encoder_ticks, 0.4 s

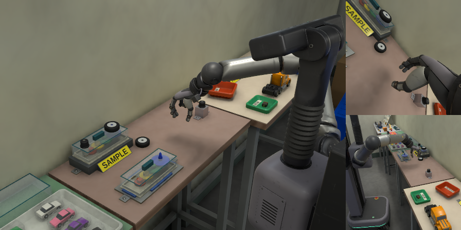R joints 144 39 48 109 -80 -50 50, 516 -77 96, 0 1 -100, 97 23 1, 37, tips 13 15 104, 20 64 106, 5 64 105, -8 34 55. Torso joints 547. Base. Camera -283 669 712, 65 -58 -49, -66 -75 1
3689,2495,2596,3283,1133,1482,2613,37,13,15,104,20,64,106,5,64,105,-8,34,55,547,0,0,2048

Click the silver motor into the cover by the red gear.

3637,2613,2578,3133,1190,1466,2338,37,13,15,105,20,64,105,5,65,106,-8,34,55,547,0,0,2048
